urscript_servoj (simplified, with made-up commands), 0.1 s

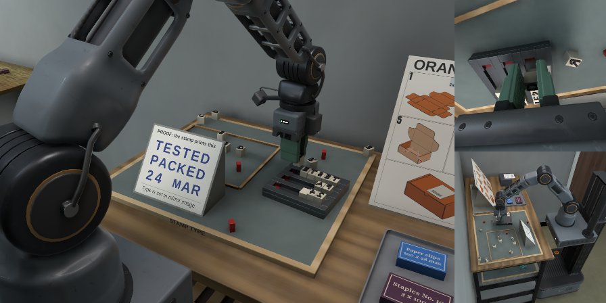R joints 11 39 92 -1 49 85, 553 -94 74, -1 -1 -100, 100 -9 0, 19. Torso joints 513. Base. Camera -141 -353 469, 75 45 -47, 52 -86 0
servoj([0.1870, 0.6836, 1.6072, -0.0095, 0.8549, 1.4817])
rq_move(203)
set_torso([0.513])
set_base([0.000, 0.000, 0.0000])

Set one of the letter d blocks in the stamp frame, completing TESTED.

servoj([0.1866, 0.6978, 1.6140, -0.0098, 0.8341, 1.4812])
rq_move(219)
set_base([0.000, 0.000, -0.0004])
